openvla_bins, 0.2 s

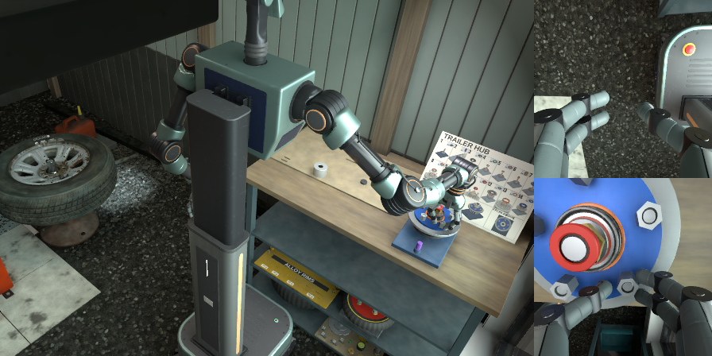R 618 159 1559, -6 78 62, 85 37 -38, 24, tips 0 -20 145, 12 21 147, -12 20 146. L -313 176 1963, -17 74 66, 72 54 -43, 30, tips 0 24 145, 12 -23 147, -12 -23 147. Base. Camera 2028, 6 -78 -62

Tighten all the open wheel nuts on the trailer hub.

128 127 127 128 127 127 49 128 128 128 128 128 128 128 128 128 128 128 128 128 128 128 60 128 128 128 128 128 128 128 128 128 128 128 128
